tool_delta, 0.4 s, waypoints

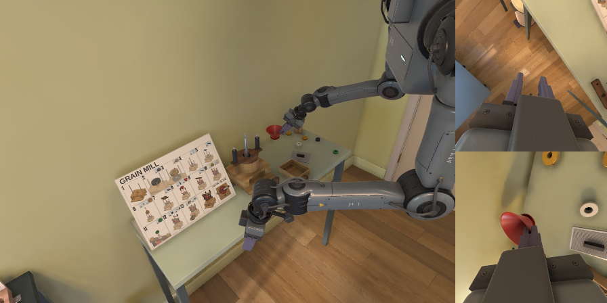R 214 810 1241, -53 83 20, 78 56 -28, 4. L -1 742 538, -25 97 5, 19 0 98, 34. Base. Camera 908, -5 59 80, 100 9 0

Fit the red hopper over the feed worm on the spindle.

R392410421501493490496 L500500500
